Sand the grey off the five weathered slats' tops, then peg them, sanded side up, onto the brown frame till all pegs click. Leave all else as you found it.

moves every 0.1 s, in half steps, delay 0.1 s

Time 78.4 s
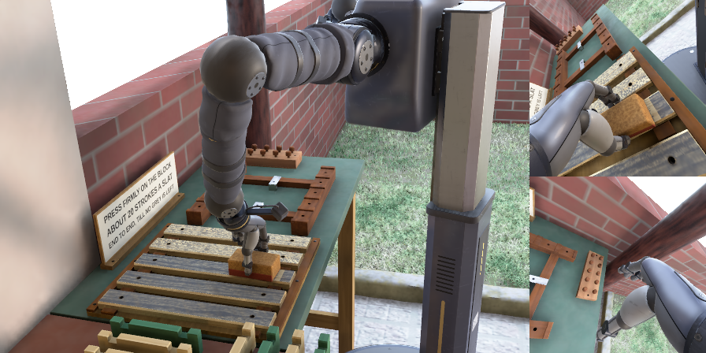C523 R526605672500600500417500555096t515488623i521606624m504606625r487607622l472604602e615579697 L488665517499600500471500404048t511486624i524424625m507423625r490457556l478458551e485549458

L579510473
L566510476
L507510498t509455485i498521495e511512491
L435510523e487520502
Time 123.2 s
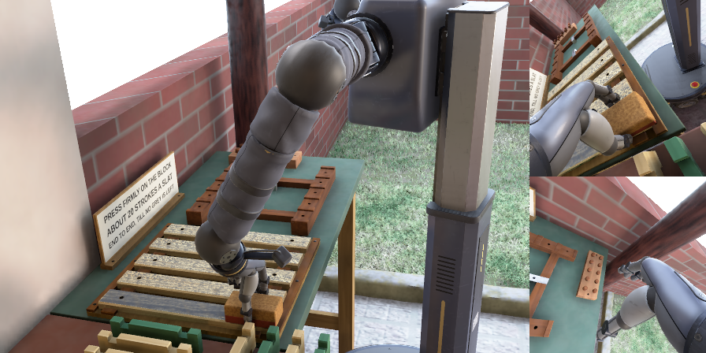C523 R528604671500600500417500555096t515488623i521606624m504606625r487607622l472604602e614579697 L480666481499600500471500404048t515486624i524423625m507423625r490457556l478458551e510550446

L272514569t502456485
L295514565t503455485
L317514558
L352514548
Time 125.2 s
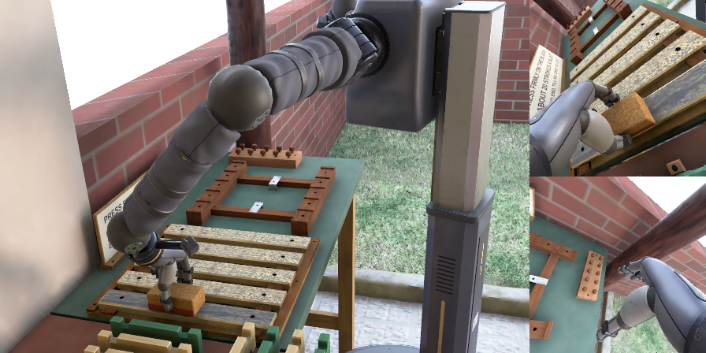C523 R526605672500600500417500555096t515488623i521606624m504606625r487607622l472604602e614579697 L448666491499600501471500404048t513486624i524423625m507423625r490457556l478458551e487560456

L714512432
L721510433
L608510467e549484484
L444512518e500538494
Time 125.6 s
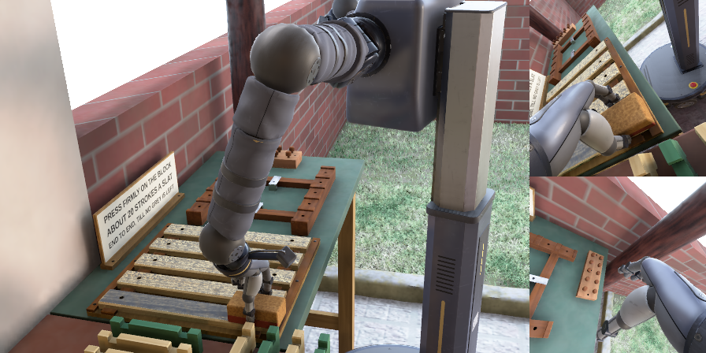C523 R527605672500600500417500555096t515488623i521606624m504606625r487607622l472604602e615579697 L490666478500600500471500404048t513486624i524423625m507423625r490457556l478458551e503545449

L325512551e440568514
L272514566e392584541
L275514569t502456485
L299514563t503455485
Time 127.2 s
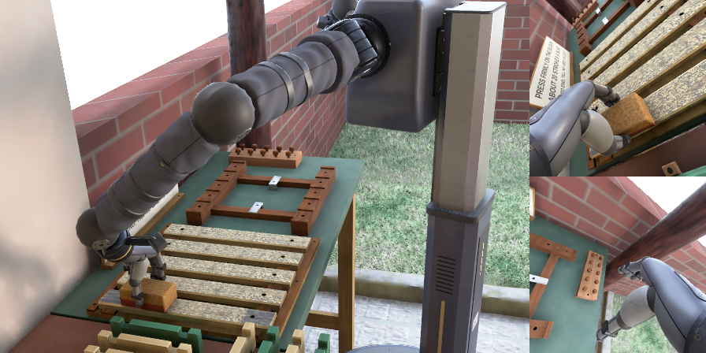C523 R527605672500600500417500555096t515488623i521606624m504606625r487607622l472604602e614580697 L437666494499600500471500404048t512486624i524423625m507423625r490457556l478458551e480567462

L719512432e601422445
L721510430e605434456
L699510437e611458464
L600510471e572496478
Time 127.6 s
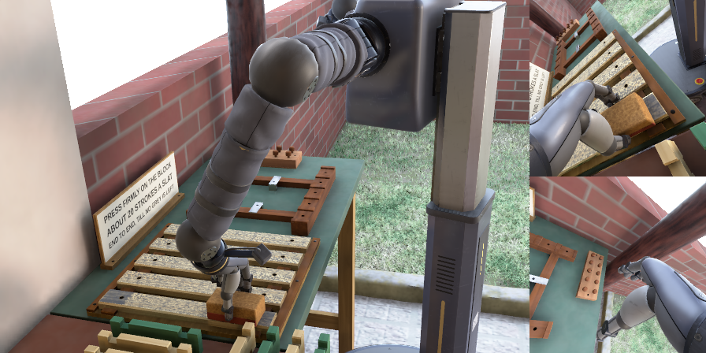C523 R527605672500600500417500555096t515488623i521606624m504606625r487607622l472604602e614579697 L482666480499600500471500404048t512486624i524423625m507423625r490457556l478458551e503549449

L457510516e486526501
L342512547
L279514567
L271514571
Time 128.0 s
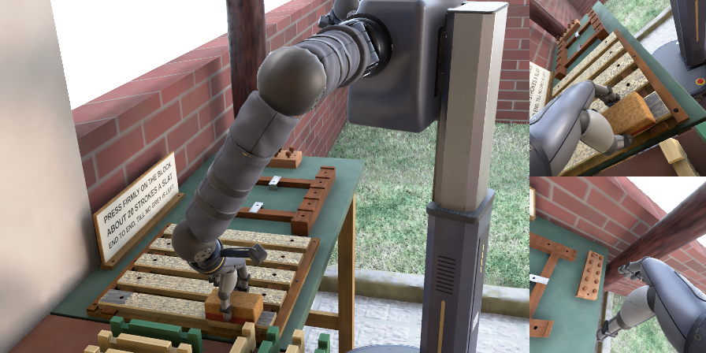C523 R527605671500600500417500555096t515488623i521606624m504606625r487607622l472604602e614580697 L469666484500600500471500404048t515486624i524423625m507423625r490457556l478458551e504552448

L295514565
L315514559
L349514548
L384514539
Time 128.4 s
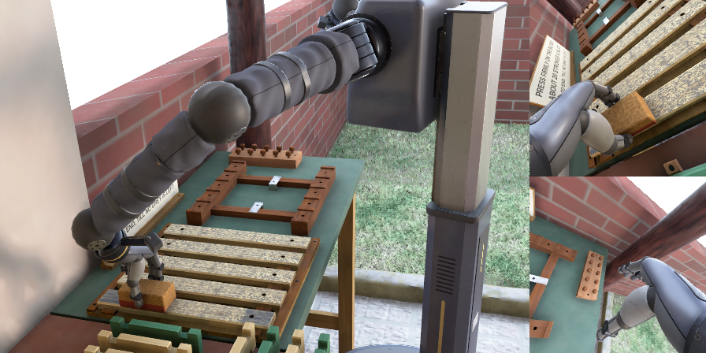C523 R527605671500600500417500555096t515488623i521606624m504606625r487607622l472604602e614579697 L427666497500600501471501404048t515486624i524423625m507423625r490457556l478458551e477567463

L401516531e444558582
L415516527e453564584
L478516507
L545516489
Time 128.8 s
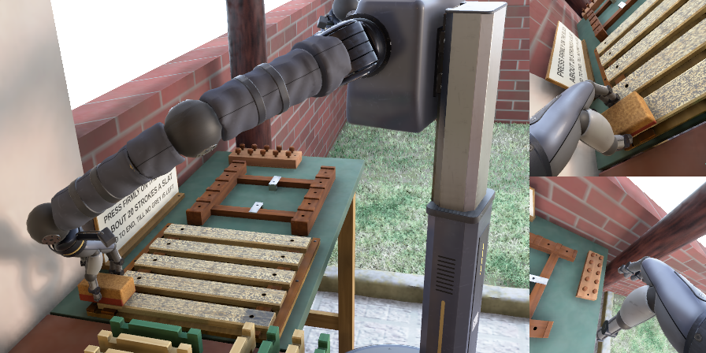C523 R527605672500600500417500555096t515488623i521606624m504606625r487607622l472604602e614580697 L409666503500600500470500404048t515486624i524423625m507423625r490457556l478458551e465578481

L583516475
L600514468
L629514459
L660514451
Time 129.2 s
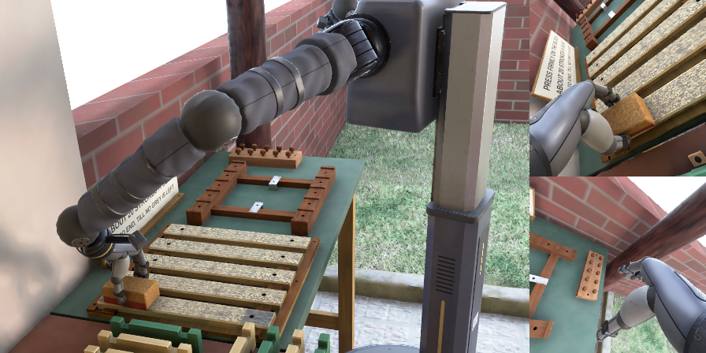C523 R527605672500600500417500555096t515488623i521606624m504606625r487607622l472604602e614580697 L427666497499600500471500404048t512486624i524423625m507423625r490457556l478458551e474571467

L686512442
L714512432e596416445
L722510429e603428455
L703510436e615458460
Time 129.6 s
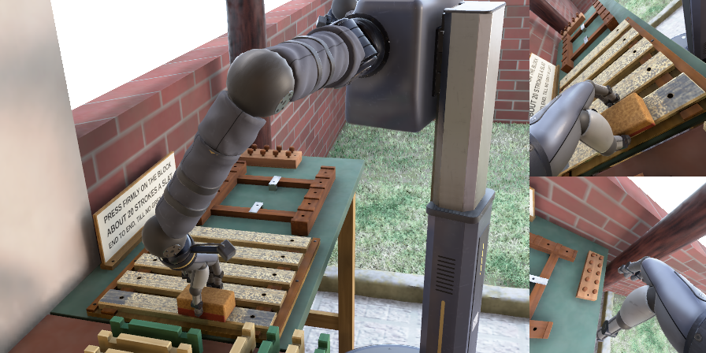C523 R526605672500600500417500555096t515488623i521606624m504606625r487607622l472604602e614579697 L468666484499600500471500404048t512486624i524423625m507423625r490457556l478458551e495553452

L628510463e587490473
L488510508
L362512542
L287514564
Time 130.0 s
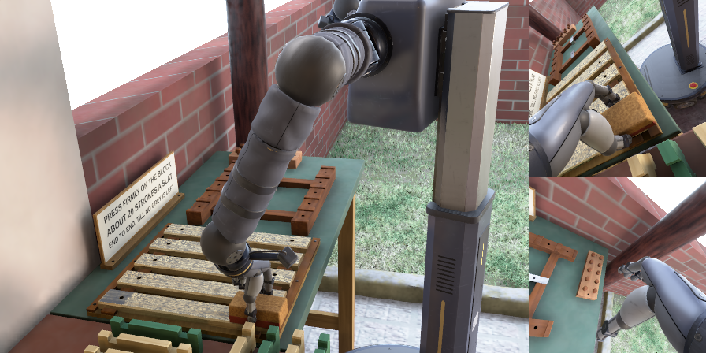C523 R528604671500600500417500555096t515488623i521606624m504606625r487607622l472604602e614579697 L483666480499600500471500404048t514486624i524423625m507423625r490457556l478458551e510549446

L269514569
L288514567
L310514559
L340514552
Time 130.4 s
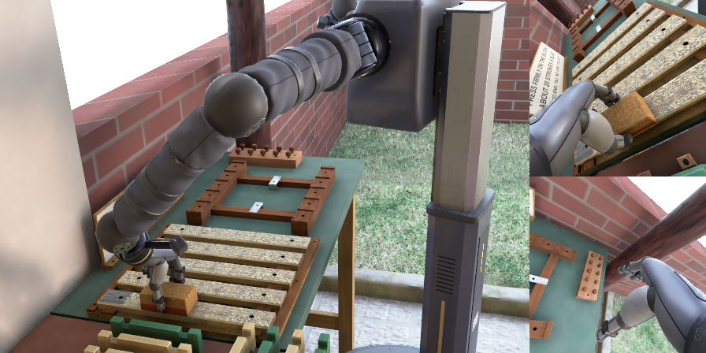C523 R527605672500600500417500555096t515488623i521606624m504606625r487607622l472604602e614579697 L438666493501600500471500404048t515486624i524423625m507423625r490457556l478458551e485563457

L377514541
L400516532
L411516529
L463516515
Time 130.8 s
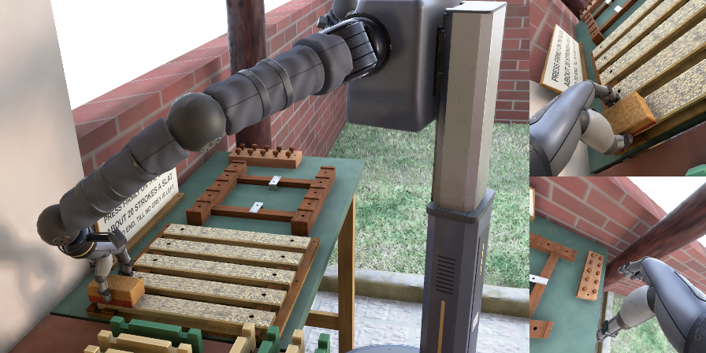C523 R527605672500600500417500555096t515488623i521606624m504606625r487607622l472604602e614579697 L412666501500600500471500404048t515486624i524423625m507423625r490457556l478458551e467574476

L532516494
L576516476
L596514470
L625514461
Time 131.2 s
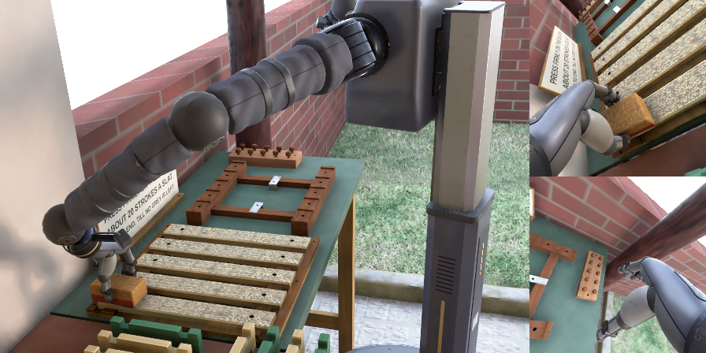C523 R527605672500600500417500555096t515488623i521606624m504606625r487607622l472604602e615579697 L419666500499600500471500404048t512486624i524423625m507423625r490457556l478458551e469573473

L655514450
L680512443
L708512435
L724512430e606426452
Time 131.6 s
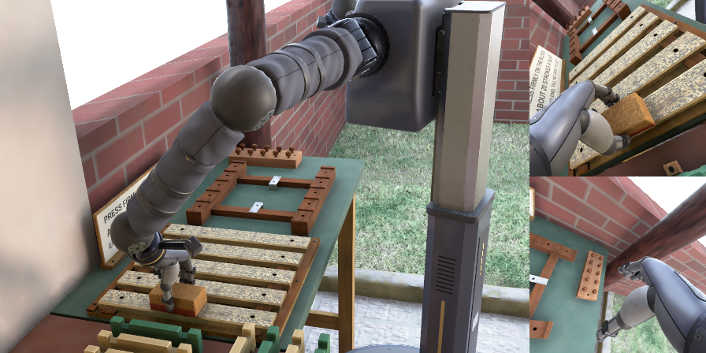C523 R526605672500600500417500555096t515488623i521606624m504606625r487607622l472604602e614579697 L454666489499600500471500404048t512486624i524423625m507423625r490457556l478458551e488560455

L707510434e612452460
L647510456e601486469
L492512503e511524494
L349512545
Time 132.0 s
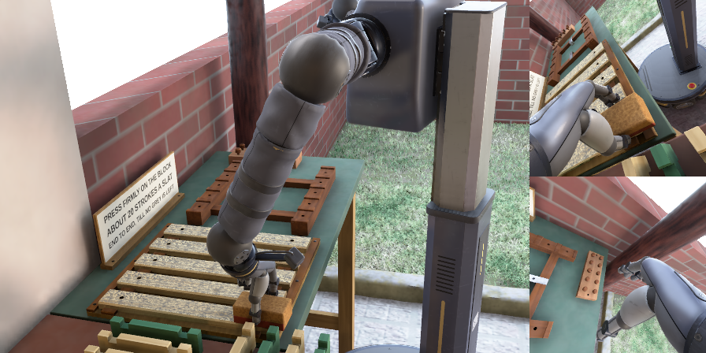C523 R527604672500600500417500555096t515488623i521606624m504606625r487607622l472604602e614579697 L490666478499600500471500404048t513486624i524423625m507423625r490457556l478458551e513548446

L278512566
L286512565
L371512544
L456512517
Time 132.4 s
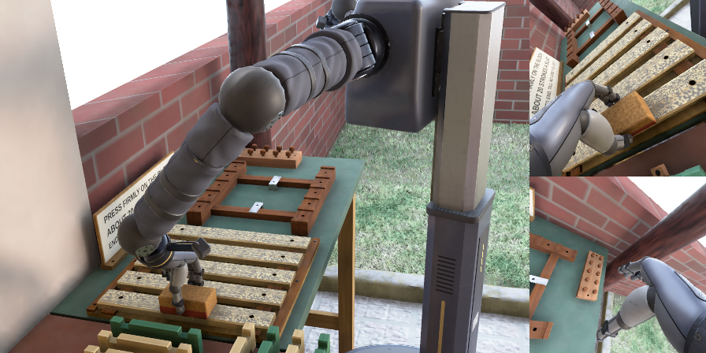C523 R526605672500600500417500555096t515488623i521606624m504606625r487607622l472604602e614579697 L449666490500600500471500404048t515486624i524423625m507423625r490457556l478458551e491560453

hold
hold
L419514522
L350514544
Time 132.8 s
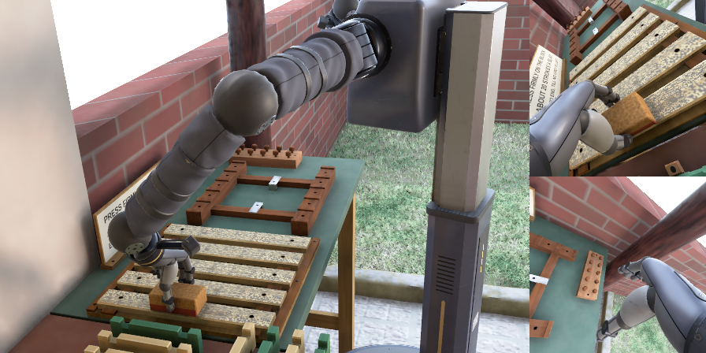C523 R527605671500600500417500555096t515488623i521606624m504606625r487607622l472604602e614580697 L446666491500600500471500404048t515486624i524423625m507423625r490457556l478458551e488561455

L349516548
L384514539
L404514530e444558579
L410516527e451568590
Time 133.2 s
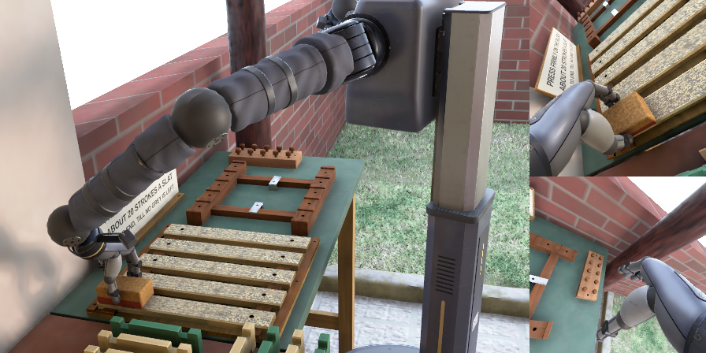C523 R527605672500600500417500555096t515488623i521606624m504606625r487607622l472604602e614580697 L417666500500600500470500404048t516486624i524423625m507423625r490457556l478458551e470571471

L464516511e479532540
L535516493
L577516479
L596514470
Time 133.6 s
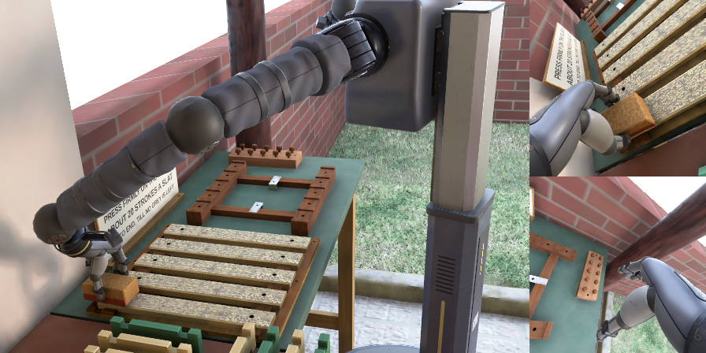C523 R526605672500600500417500555096t515488623i521606624m504606625r487607622l472604602e615579697 L414666501499600500471500404048t512486624i524423625m507423625r490457556l478458551e467576477

L623514459
L655514450
L680512443
L708512435e597424441
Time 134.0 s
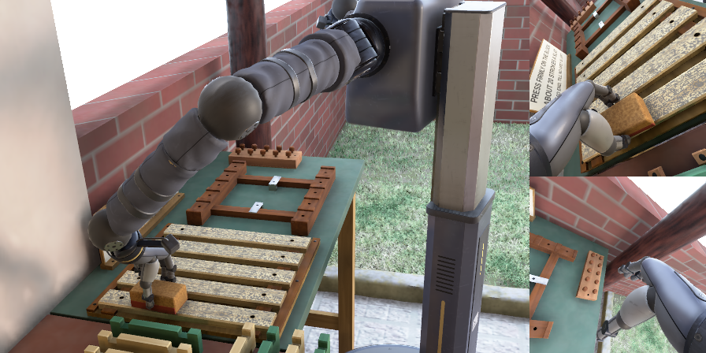C523 R527605672500600500417500555096t515488623i521606624m504606625r487607622l472604602e614579697 L443666492499600500471500404048t512486624i524423625m507423625r490457556l478458551e483564459

L724512430e603430452
L708510435e612450460
L651510455e597480471
L515510498e517512493
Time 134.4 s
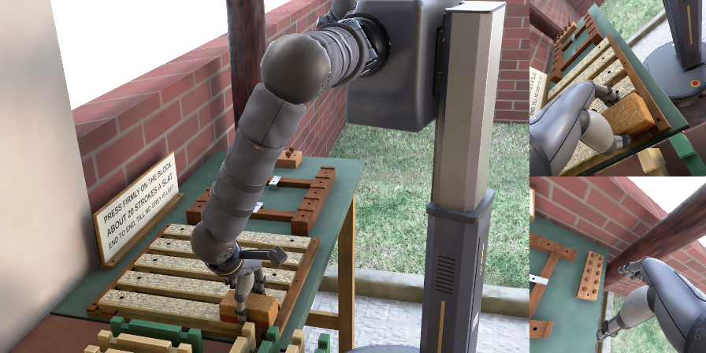C523 R527605672500600500417500555096t515488623i521606624m504606625r487607622l472604602e614579697 L487666478499600500471500404048t512486624i524423625m507423625r490457556l478458551e507548447

L383512536
L298514560
L269514569
L282514567
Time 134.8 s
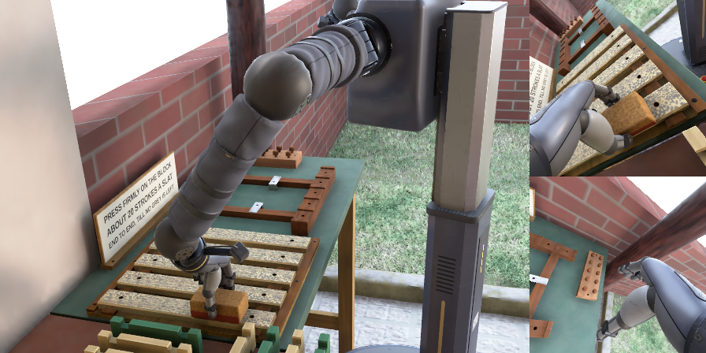C523 R527605672500600500417500555096t515488623i521606624m504606625r487607622l472604602e615579697 L462666486500600500471500404048t515486624i524423625m507423625r490457556l478458551e500554449

L306514561
L333514554
L370514543
L396516534
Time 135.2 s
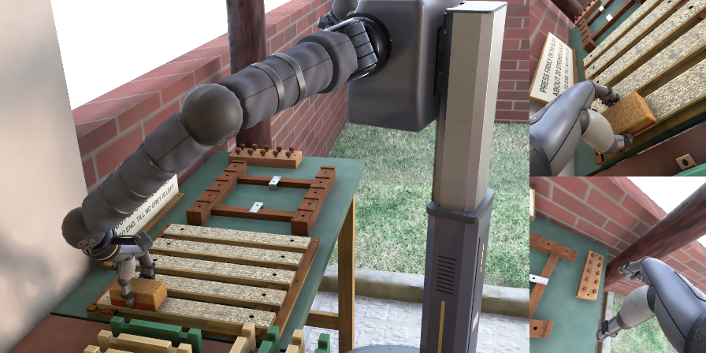C523 R527605672500600500417500555096t515488623i521606624m504606625r487607622l472604602e615579697 L423666498500600500471500404048t516486624i524423625m507423625r490457556l478458551e474569466

L407516530e448566587
L450516517
L522516496
L568516480
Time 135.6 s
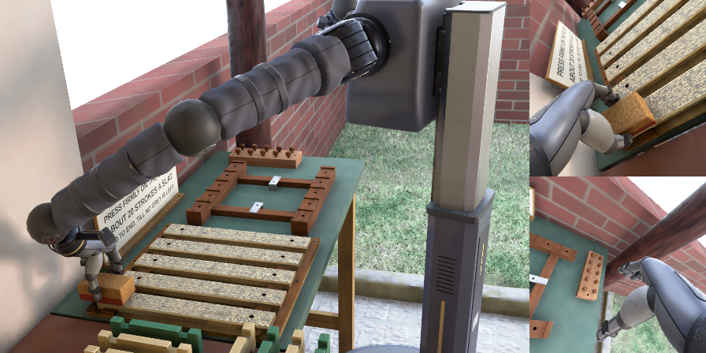C523 R527605672500600500417500555096t515488623i521606624m504606625r487607622l472604602e615579697 L410666503500600500471500404048t515486624i524423625m507423625r490457556l478458551e464578481

L590514470
L616514461
L650514453
L675512446
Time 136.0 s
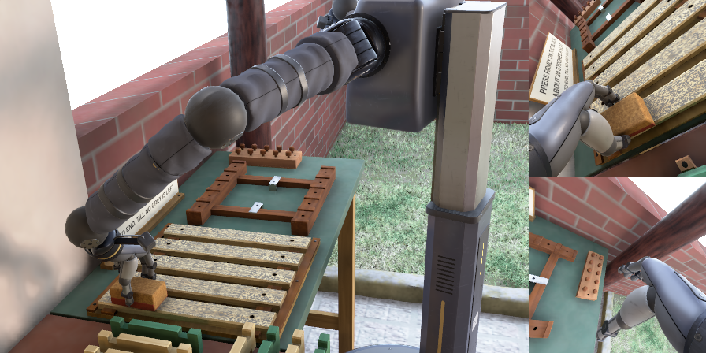C523 R527605672500600500417500555096t515488623i521606624m504606625r487607622l472604602e615579697 L431666496499600500471500404048t512486624i524423625m507423625r490457556l478458551e476569465

L704512437e592422440
L724512430e602422451
L712510433e612448457
L672510446e610476466
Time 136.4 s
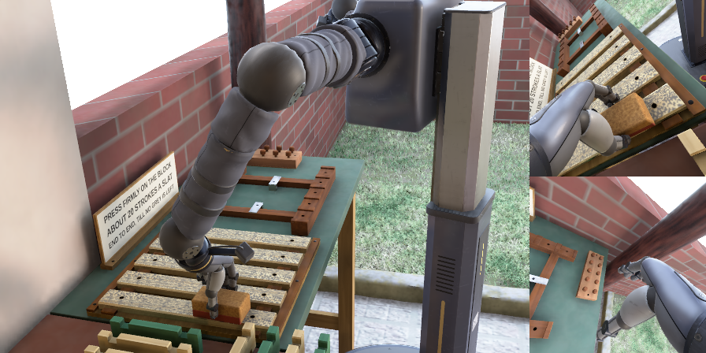C523 R527605672500600500417500555096t515488623i521606624m504606625r487607622l472604602e614579697 L476666482499600500471500404048t512486624i524423625m507423625r490457556l478458551e498551450

L545510489e542512486
L407512530e452542509
L314512555
L275512566
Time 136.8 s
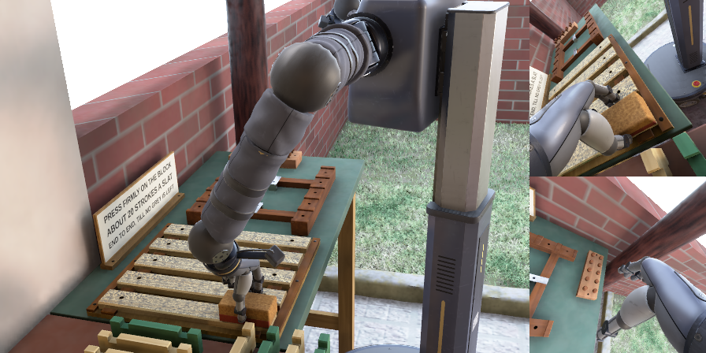C523 R528604671500600500417500555096t515488623i521606624m504606625r487607622l472604602e614579697 L477666482500600500471500404048t515486624i524423625m507423625r490457556l478458551e508551446

L282514567
L304514563
L325514557
L359514546
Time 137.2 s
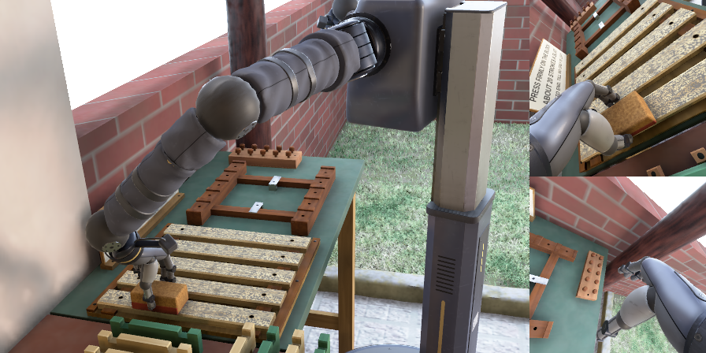C523 R527605672500600500417500555096t515488623i521606624m504606625r487607622l472604602e614579697 L433666495500600500471500404048t516486624i524423625m507423625r490457556l478458551e481564460

L389514536e439558579
L404516530e450566581
L433516521e465556568
L500516503
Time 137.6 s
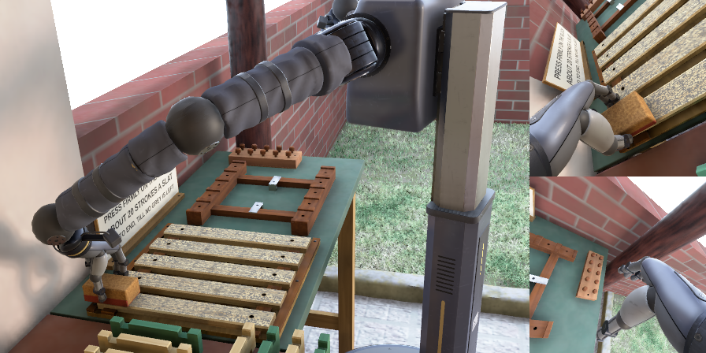C523 R527605672500600500417500555096t515488623i521606624m504606625r487607622l472604602e614579697 L410666502500600500471500404048t516486624i524423625m507423625r490457556l478458551e466576478

L557516483
L587514473
L608514464
L640514455
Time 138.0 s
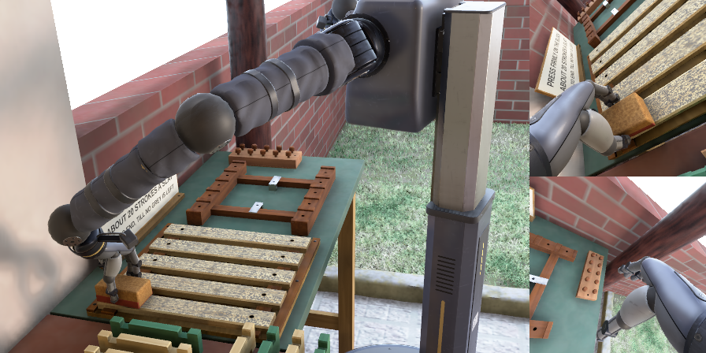C523 R527605672500600500417500555096t515488623i521606624m504606625r487607622l472604602e614580697 L422666499499600500471500404048t512486624i524423625m507422625r490457556l478458551e472573470

L667514449
L693512440
L721512430e594418450
L718510430e603436458
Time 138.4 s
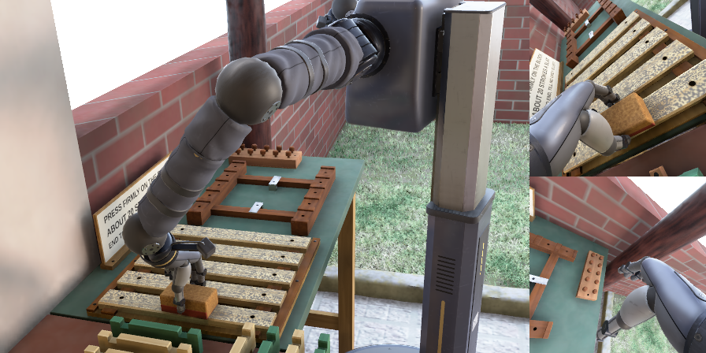C523 R526605672500600500417500555096t515488623i521606624m504606625r487607622l472604602e614580697 L460666487499600500471500404048t512486624i524423625m507423625r490457556l478458551e490557454

L693508440e619468461
L588510476e571504477
L445512521
L333512551
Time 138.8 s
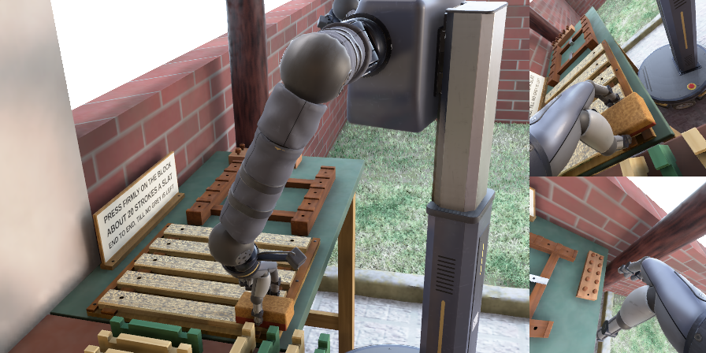C523 R527604671500600500417500555096t515488623i521606624m504606625r487607622l472604602e614579697 L489666478499600500471500404048t514486624i524423625m507423625r490457556l478458551e512548446

L273514567
L271514571
L296514563
L318514556
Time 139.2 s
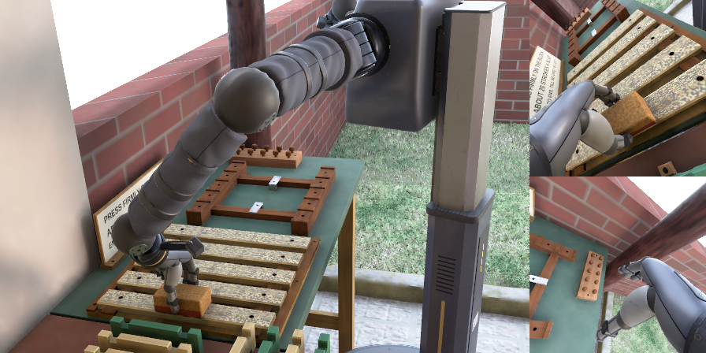C523 R527605672500600500417500555096t515488623i521606624m504606625r487607622l472604602e614579697 L444666491501600500471500404048t516486624i524423625m507423625r490457556l478458551e489560454

L352514548
L386514539
L403516532e449562580
L421516527e460566576
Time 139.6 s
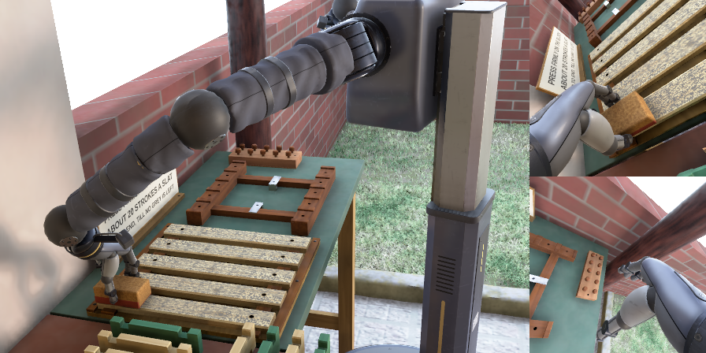C523 R527605672500600500417500555096t515488623i521606624m504606625r487607622l472604602e615579697 L415666500500600500470500404048t515486624i524423625m507423625r490457556l478458551e469572473

L488516505e499526510
L550516485
L585514473
L597514468
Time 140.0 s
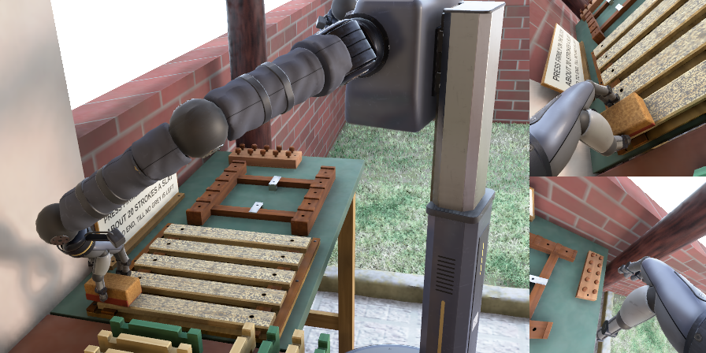C523 R526605672500600500417500555096t515488623i521606624m504606625r487607622l472604602e614580697 L416666501499600500471500404048t512486624i524423625m507423625r490457556l478458551e468576475

L625514461
L656514453
L624512462
L557512483
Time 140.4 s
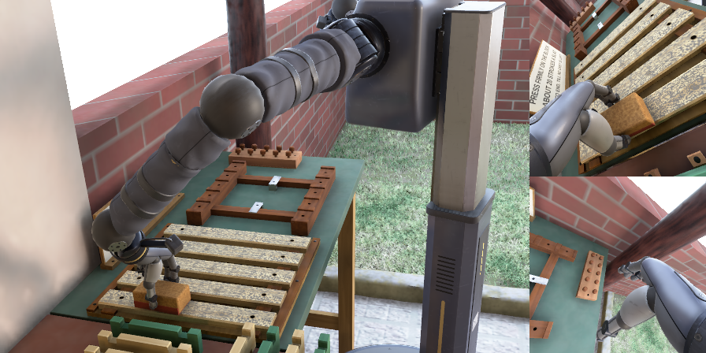C523 R527605672500600500417500555096t515488623i521606624m504606625r487607622l472604602e614580697 L443666492499600500471500404048t512486624i524423625m507423625r490457556l478458551e484563458

hold
L500512500
hold
L500500500
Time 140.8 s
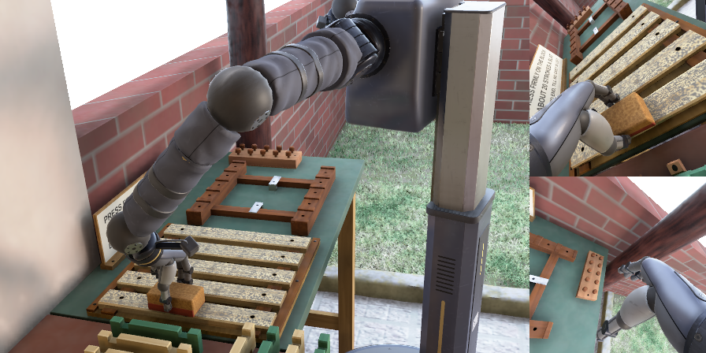C523 R526605672500600500417500555096t515488623i521606624m504606625r487607622l472604602e614580697 L447666491499600500471500404048t513486624i524423625m507423625r490457556l478458551e487560456

L500484500
L499462507
L502444515
L510452543
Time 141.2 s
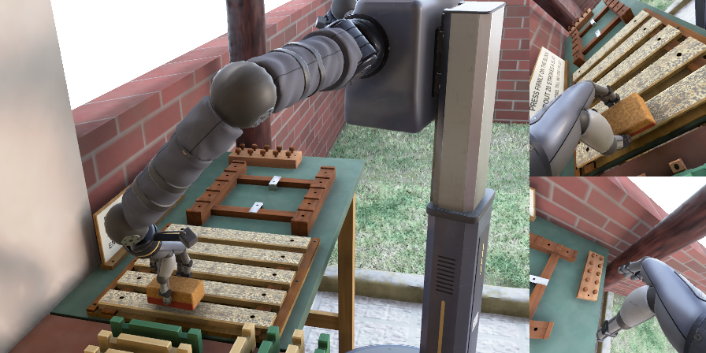C523 R526605671500600500417500555096t515488623i521606624m504606625r487607622l472604602e614580697 L447660492500600500470500404048t513486624i524423625m507423625r490457556l478458551e489558455

L518470577
L522488599
L523498605
L524500606
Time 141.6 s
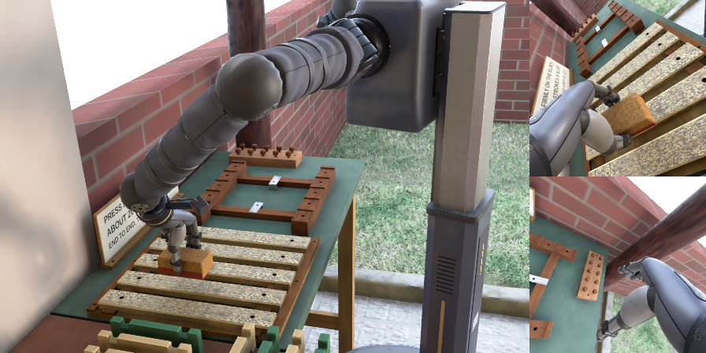C523 R526605671500600500417500555096t515488623i521606624m504606625r487607622l472604602e614580697 L451655509500600500470500405048t513486624i524423625m507423625r490457556l478458551e490555454

L524500606
L524498606t504456486
L526498607
L527500606
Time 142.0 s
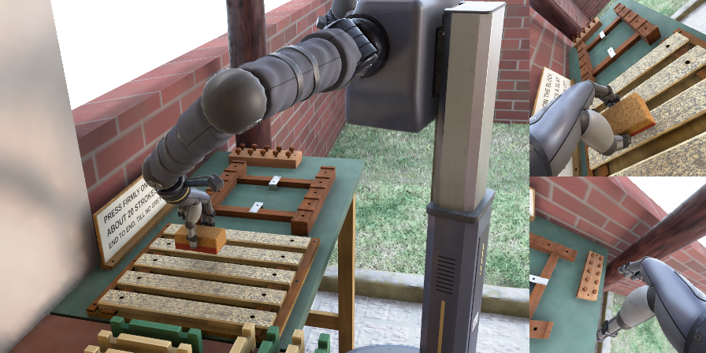C523 R526605671500600500417500555096t515488623i521606624m504606625r487607622l472604602e614580697 L456655533500600500470500405048t513486624i524423625m507423625r490457556l478458551e485561457

L525500605
L523500605e453538544
L524498606
L523498598
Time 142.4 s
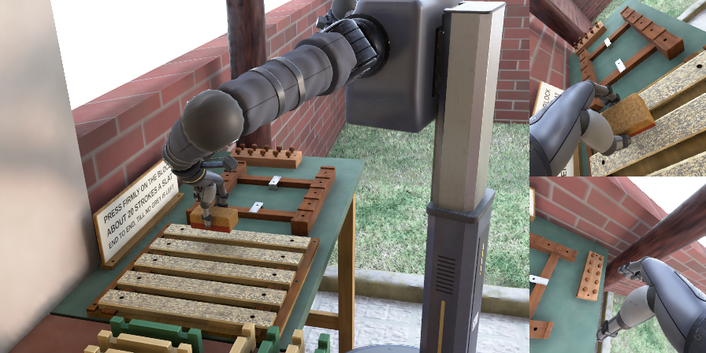C523 R526605671500600500417500555096t515488623i521606624m504606625r487607622l472604602e614580697 L462655556500600500470500405048t512486624i524423625m507423625r490457556l478458551e475570466

L523500584
L514500566
L510500546
L506500524
